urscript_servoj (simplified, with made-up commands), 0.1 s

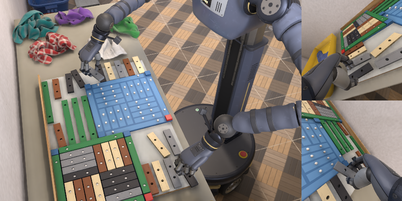R joints 8 43 -21 107 31 -61 20, 503 -284 814, -1 0 -100, 99 16 -1, 23, tips 15 28 124, 24 66 125, 7 66 125, -10 41 56, -22 42 51. L joints 32 70 -72 111 20 -36 61, 453 317 788, 2 -1 -100, -99 16 -2, 34, tips 15 -23 124, 24 -71 125, 6 -71 125, -10 -40 66, -22 -39 60. Torso joints 735. Base. Camera 909 758 1810, -38 -56 -74, -83 56 0
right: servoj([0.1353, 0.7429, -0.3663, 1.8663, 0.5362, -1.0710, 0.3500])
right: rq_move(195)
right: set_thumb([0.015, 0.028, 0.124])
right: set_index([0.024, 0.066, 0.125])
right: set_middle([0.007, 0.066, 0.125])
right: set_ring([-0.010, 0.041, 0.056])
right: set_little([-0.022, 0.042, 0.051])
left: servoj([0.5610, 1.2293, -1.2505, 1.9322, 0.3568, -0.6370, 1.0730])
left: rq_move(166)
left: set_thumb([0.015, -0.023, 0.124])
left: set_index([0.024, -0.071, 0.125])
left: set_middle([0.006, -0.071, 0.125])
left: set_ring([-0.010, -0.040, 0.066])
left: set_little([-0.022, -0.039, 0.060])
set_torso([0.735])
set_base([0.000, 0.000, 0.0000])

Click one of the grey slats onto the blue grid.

right: servoj([0.1665, 0.7756, -0.4144, 1.8498, 0.6614, -1.0068, 0.1917])
right: rq_move(235)
right: set_thumb([0.017, 0.046, 0.118])
right: set_index([0.022, 0.055, 0.122])
right: set_middle([0.006, 0.058, 0.122])
right: set_ring([-0.011, 0.042, 0.056])
right: set_little([-0.021, 0.042, 0.051])
left: rq_move(165)
left: set_middle([0.006, -0.070, 0.125])
left: set_ring([-0.010, -0.040, 0.067])
left: set_little([-0.021, -0.039, 0.060])
set_base([0.000, 0.000, 0.0001])
